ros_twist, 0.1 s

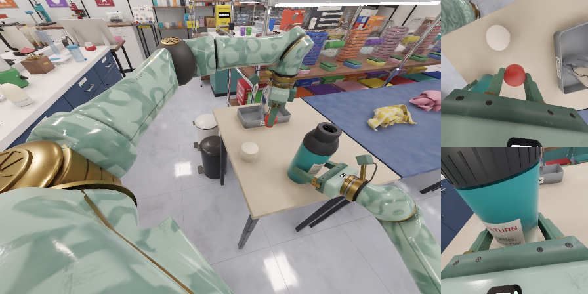R 592 48 65, 29 90 -32, 95 -30 1, 85. L 614 216 161, 0 0 -100, 92 40 0, 40. Base. Camera 172 55 466, 51 47 -72, 68 -74 0

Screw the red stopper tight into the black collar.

right_twist: {linear: {x: 0.000, y: 0.000, z: 0.000}, angular: {x: 0.00, y: 0.00, z: 0.00}}
right_gripper: {position: 0.075}
left_twist: {linear: {x: -0.012, y: -0.140, z: 0.166}, angular: {x: -0.02, y: -0.03, z: 0.67}}
left_gripper: {position: 0.030}
cmd_vel: {linear: {x: 0.000, y: 0.000}, angular: {z: 0.00}}
